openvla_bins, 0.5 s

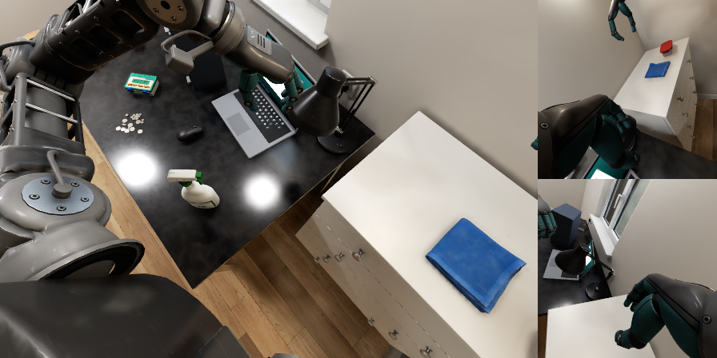R 355 -19 275, -1 37 93, 11 -92 37, 44, tips 15 17 124, 21 76 125, 4 76 125, -13 77 121. L 1 -140 424, 1 36 93, -100 3 0, 44, tips 15 -17 124, 21 -76 125, 4 -76 125, -13 -76 122. Base. Head 47 69. Camera 805, 0 -36 -93

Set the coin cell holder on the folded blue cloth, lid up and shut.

128 128 128 128 128 128 117 128 128 128 128 128 128 128 128 128 128 128 128 128 128 128 128 128 128 116 128 128 128 128 128 128 128 128 128 128 128 128 134 245 164 128 128
